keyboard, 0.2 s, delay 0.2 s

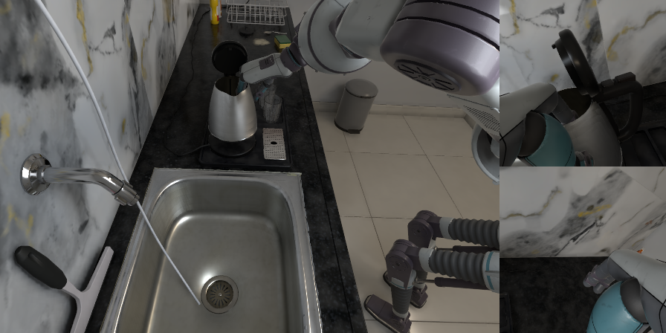R 131 235 1046, 0 100 0, -70 0 72, 119, tips 21 -14 152, 30 130 154, 6 130 155. L 25 486 758, -14 96 26, 98 8 20, 0, tips 22 -45 152, 30 -64 154, 7 -62 154. Camera 1513, 3 72 69, 100 -4 0

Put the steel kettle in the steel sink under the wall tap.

L> d2 f1 s13 q3 j1
